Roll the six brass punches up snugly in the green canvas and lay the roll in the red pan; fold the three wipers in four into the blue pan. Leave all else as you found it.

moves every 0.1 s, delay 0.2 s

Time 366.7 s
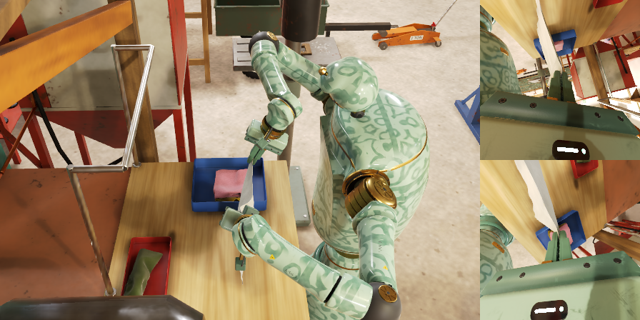C541 R507728515460591507410460516002e518672583 L498728461486561578410459517002e568711386

R489506502 L490505502
R489506502 L489506502
R488507502 L487508502
R486508502500500501500 L486508502
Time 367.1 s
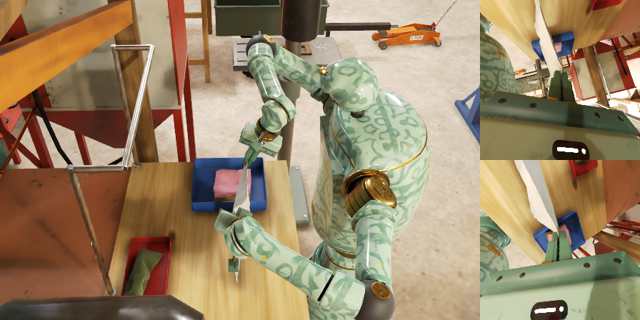C541 R502732516460592507410460516002e516676584 L492731462487561578410459517002e564710387

R484510503 L485509503500499501500
R484511503500500501500e491517503 L484510503
R483512504e491518503 L483512503
R483512504500500501500 L482512503500500501500
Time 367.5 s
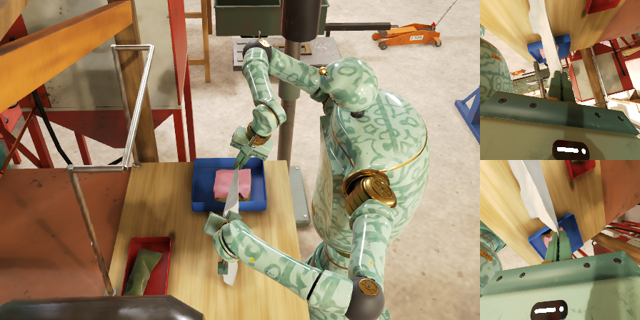C541 R496736517460591507410459516002e513681585 L486735463486561578410459516002e559709388

R483512503500499502500 L482513503
R482514503 L482514503500499502500
R480516504 L480515503e485498506
R479516504500500501500 L479516503e483502508
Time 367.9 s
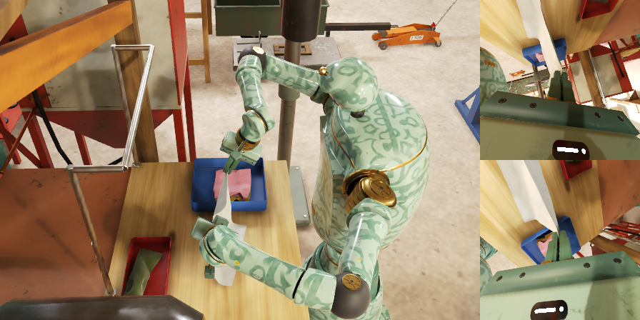C541 R488741518458591507411457516002e510688587 L478741465485561578411457516002e552709391

R478517504 L478517503500500501500e482509508
R478518504500500502500 L478518504e481513509
R478519504 L478518504500499501500e482518509
R479519504 L478519504500499502500e482519510
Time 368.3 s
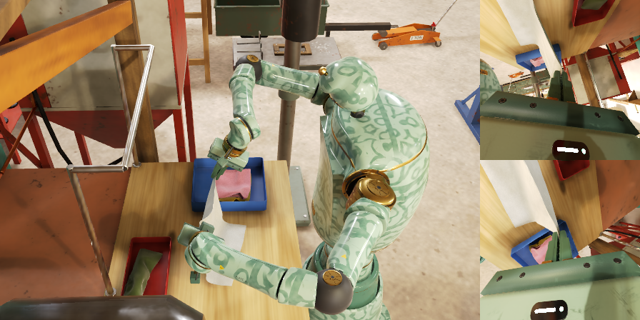C541 R478749520457590507411456516002e507697588 L468749466485560578411457517002e543712395

R479519504500500501500 L479519503e482519511
R480519504 L480519503e483520512
R482519503500500502500 L481519503500499501500e485520512
R484517503 L483518503e488518511
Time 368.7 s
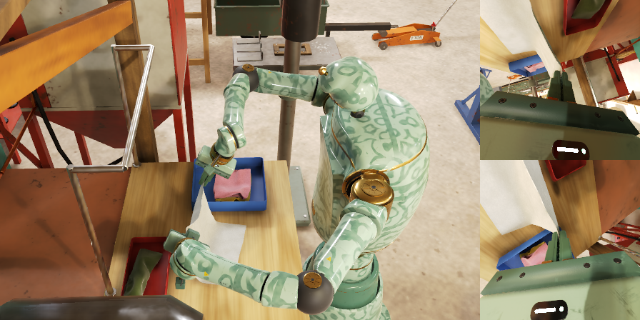C541 R467759522456590508412456516002e506706589 L457759468484560579412455516002e535721400

R487517502 L487517502500500501500e491517510
R489516502500500501500 L489516502500500502500e492516509
R493514501 L492515502
R497513501500499501500 L496513501
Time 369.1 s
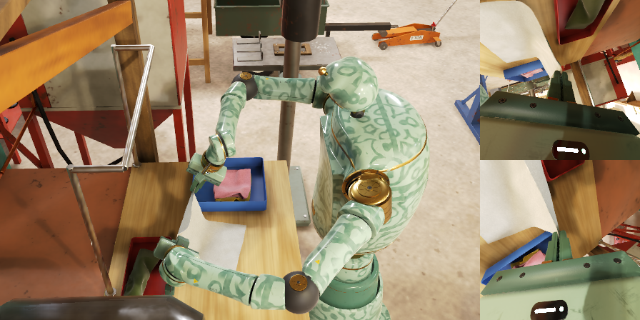C541 R461767523455589508413454516002e505713589 L451767469483559579413454516002e531728405

R500512500 L501511500500500501500
R505511500500500501500 L505510499
R509509499 L508509498500499501500
R512509498501500501500 L512509498
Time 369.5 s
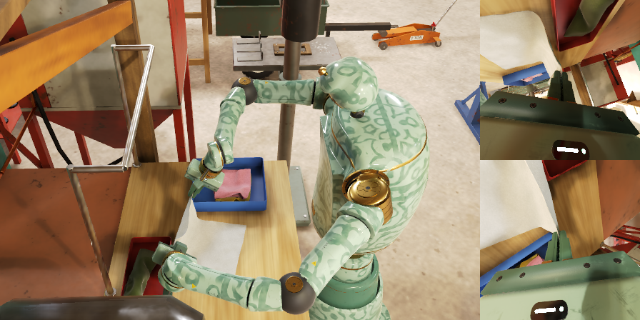C541 R461772523454588508413453516002e505717589 L451771469482559579413453516002e531731406

R513509498 L513509498501500501500
R514509498500500501500 L513509498
R514511498 L514511498
R515512498 L515512498
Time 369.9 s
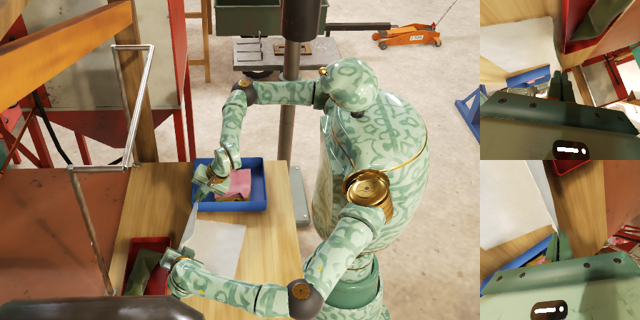C541 R466776522452588508414452516002e505718588 L456776468481558579414452515002e535733402

R516513497 L517513498500500501500
R517513497500500501500 L517513498
R518514497 L518514497
R518514498 L518514497
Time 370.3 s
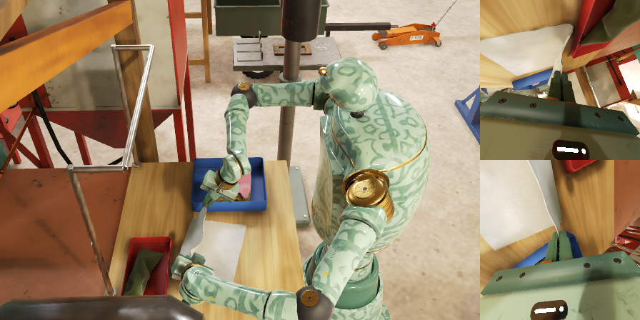C541 R473782521452587508414451516002e505720587 L463781467480558579414451515002e541735399

R517513498 L517513497
R515512498 L515512498500501501500
R514511497 L514511498
R514511498 L513510498500500500500
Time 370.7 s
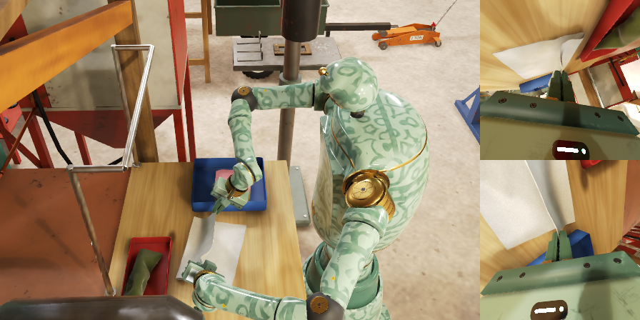C541 R480788520451587508414451516002e505723586 L470788466480558579415450515002e546736396

R513510498 L513510498
R512508498 L512509499
R511508499 L511508498
R509507499 L510507498
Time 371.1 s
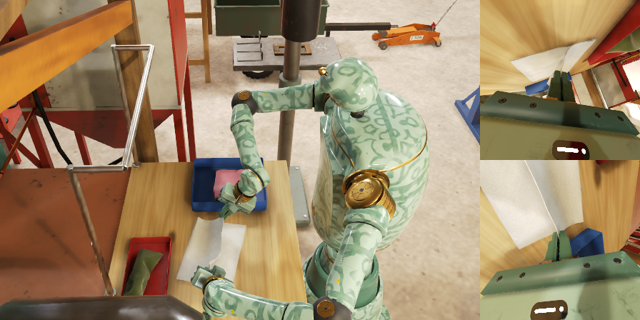C541 R486793519452587508414451516002e505726583 L476792465480558579415450515002e550737394

R506504499 L506504499
L502501500
hold
R500499500500500501500
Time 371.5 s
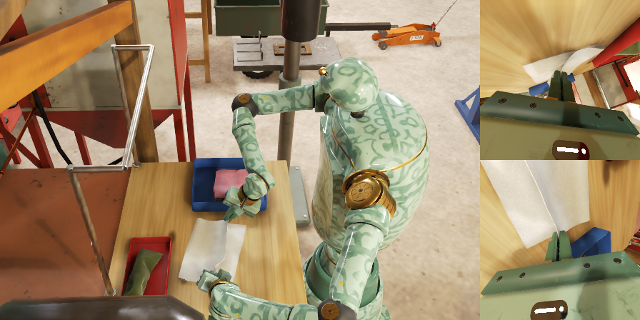C541 R488795518452587508414451516002e505727582 L478794464480558579415450516002e552737394

hold
hold
R506503499501500502500 L506501500499500500500
R512505499501501505500 L512503500498500499500
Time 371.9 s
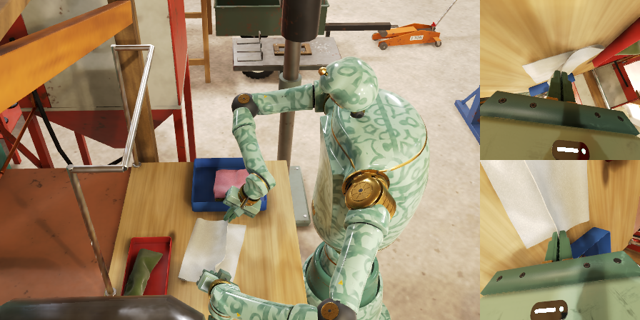C541 R488795518451586509415450516002e505727582 L478794464480558579415450516002e552737394

R514505498501502506500 L514504499498501499500
R512504498501502505500 L512504499
R511504498501501503500 L510504499499500500500
R510504499 L510503499
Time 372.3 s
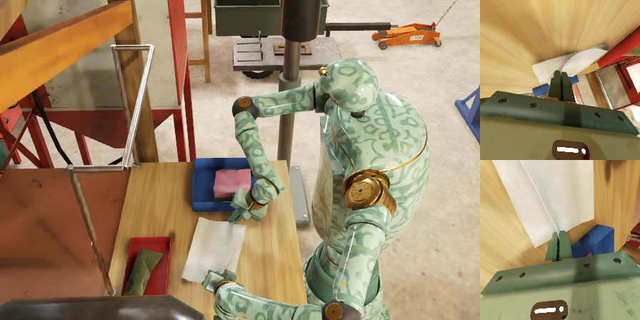C541 R493797517445583511419444517002e506727577 L483796464482560578415451518002e554736392

R509504499 L510502499
R509504499 L509502499
R508503499 L508503500
R507502499 L507502500
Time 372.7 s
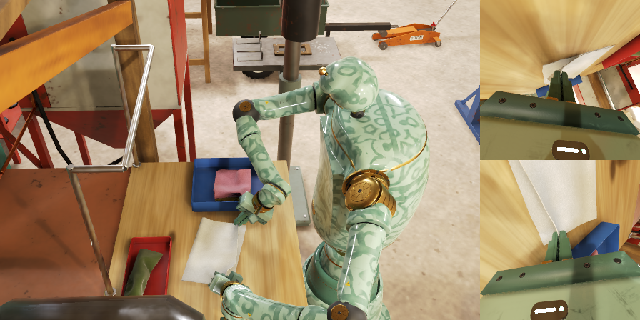C541 R497799517444582512420443517002e506728574 L487798463481561577414451518002e557735391

L504501500
hold
hold
hold
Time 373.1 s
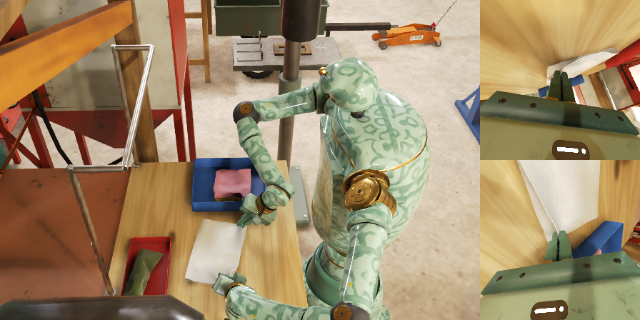C541 R499800516444582512420443517002e506729573 L489799463481561577414451518002e558735390

R501500500500500500510 L501499500500500500510
R501500500500500500506 L501499500500500500506
hold
hold
R500499500500500500507 L500500500500500500507
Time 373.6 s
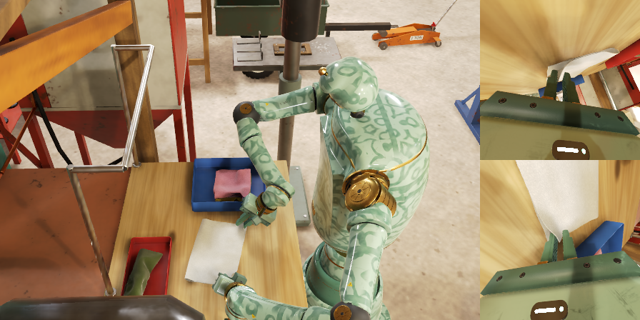C541 R499800516444582512420443517006e506729573 L489798463481561577414451518005e558735390

R501499500 L501500500
hold
hold
R502499500 L501498499
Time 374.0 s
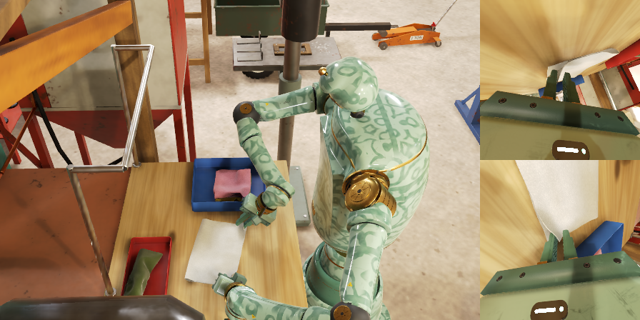C541 R499800516444582512420443517013e506729573 L489799463481561577414451518012e559735390

R504497499 L502497497
R506494499 L504495494
R507492499 L505494493
R508492499 L506493492
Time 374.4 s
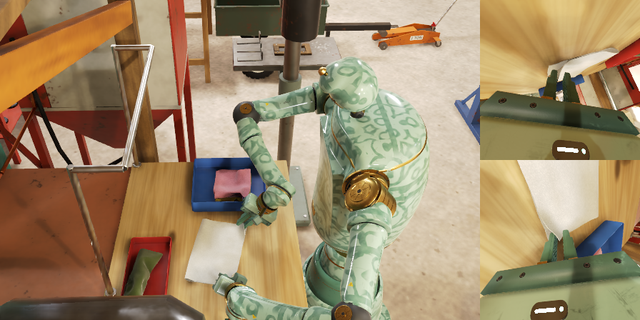C541 R500799516444582512420443517013e506727572 L490798462481561577414451518012e560734390

R509492499500500498500 L507493491
R508491498499500497503 L507492492500501500503
R507490499499500496500 L507491493
R504488500499500494505 L504488496498499498506
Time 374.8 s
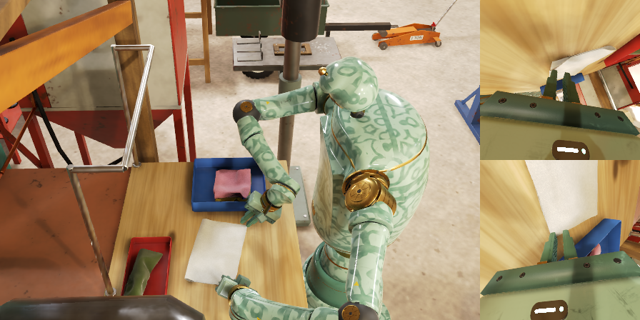C541 R504795515446583511418445517015e506724571 L493794458482561577415451518014e563731388

R500486500498500492500e498497514 L500485499495498496500
R497484501498500490505e498498518 L496481502493498494505
R493483502498500489500 L492477505493497493500
R493486502498500491500 L493481505494497495500
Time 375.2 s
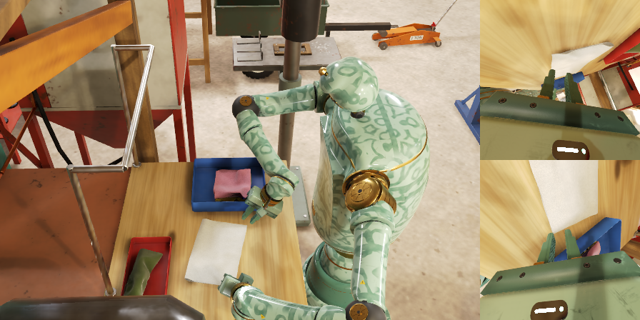C541 R505790515454589509413454518025e505722576 L493789457483565574412456519025e564727387

R497493501 L497491503
hold
hold
hold
